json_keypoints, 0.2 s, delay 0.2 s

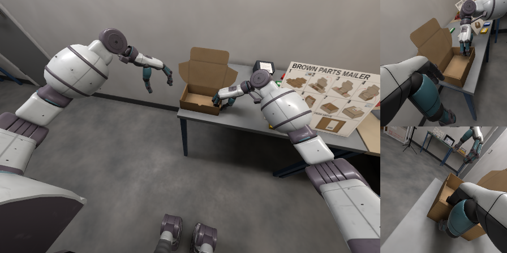R 732 -37 807, -1 16 -99, 0 99 16, 4, tips 23 47 151, 30 71 154, 6 72 153. L 687 295 939, -12 -14 -98, -71 70 -1, 90, tips 21 -2 153, 30 -113 155, 6 -113 154. Base. Camera 203 18 1380, 53 12 -84, 23 -97 0
{"right": {"points": [733.4, -55.3, 925.3, 732.3, -48.2, 805.0, 732.3, -25.0, 808.6], "thumb": [22.6, 47.5, 151.0], "index": [30.2, 71.4, 154.1], "middle": [5.7, 71.5, 153.2]}, "left": {"points": [702.0, 311.0, 1057.2, 648.1, 333.3, 938.7, 726.8, 256.0, 939.7], "thumb": [21.3, -2.3, 153.3], "index": [29.7, -113.3, 154.8], "middle": [5.6, -113.0, 154.2]}, "base": [0.0, 0.0, 0.000]}

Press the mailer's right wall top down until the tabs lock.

{"right": {"points": [731.8, -56.9, 924.2, 731.8, -47.8, 804.2, 731.8, -28.1, 807.3], "thumb": [24.2, 64.3, 145.0], "index": [29.6, 58.7, 149.3], "middle": [6.2, 62.2, 148.3]}, "left": {"points": [701.2, 306.8, 1057.3, 648.2, 330.3, 938.8, 726.5, 253.4, 939.3], "thumb": [21.3, -2.5, 153.4], "index": [29.9, -112.7, 154.5], "middle": [5.6, -113.1, 154.2]}, "base": [0.1, 0.1, 0.000]}
